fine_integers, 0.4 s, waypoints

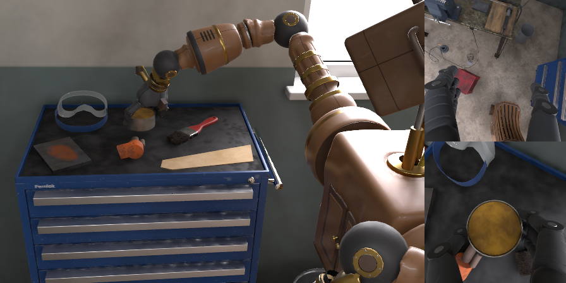R 561 -611 73, 31 -41 -86, -80 -61 0, 83, tips 0 -52 145, 23 45 147, 0 49 147, -23 45 147. L 415 369 166, 51 4 -86, 19 -98 7, 126, tips 0 76 145, 23 -74 147, 0 -74 147, -23 -74 147. Camera 550 768 744, -13 -87 -48, -99 12 5
56139,-61102,7291,25261,-12512,7022,8297,0,-5204,14488,2303,4456,14668,0,4862,14667,-2303,4525,14685,41458,36899,16644,30002,3180,8280,12610,0,7576,14485,2303,-7410,14652,0,-7410,14652,-2303,-7410,14652

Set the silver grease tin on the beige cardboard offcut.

45387,-54648,7964,21219,-17345,5794,6842,0,-2610,14292,2303,2932,14556,0,3232,14627,-2303,3374,14645,41445,36893,16636,29994,3177,8291,12610,0,7576,14485,2303,-7410,14652,0,-7410,14652,-2303,-7410,14652
